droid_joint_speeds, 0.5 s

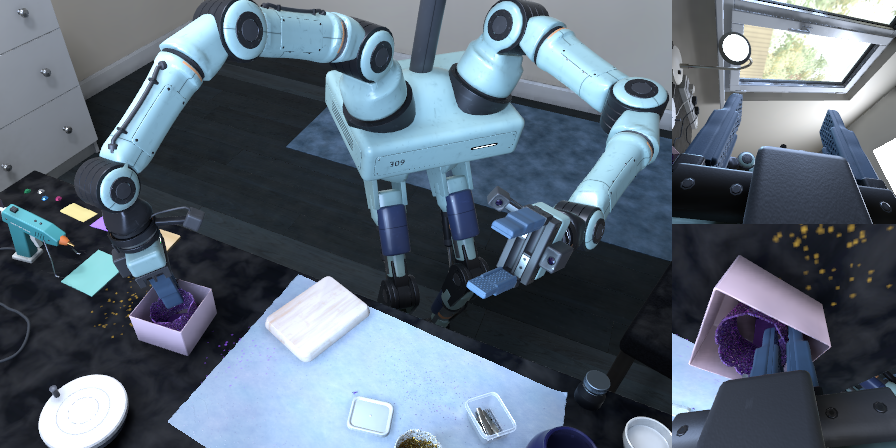R joints 61 39 14 61 -5 66 33, 278 -609 48, 8 18 -98, -99 -6 -9, 10. L joints 12 81 63 72 72 29 -73, 527 -210 247, 36 -88 31, -13 28 95, 76. Torso joints 286. Camera 920 -533 726, -71 22 -67, 30 95 0

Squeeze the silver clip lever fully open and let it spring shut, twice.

[-0.01, -0.12, 0.00, -0.03, 0.02, 0.14, 0.01, 0.89, 0.00, 0.00, 0.00, 0.00, 0.00, 0.00, 0.00, 0.19, 0.000]
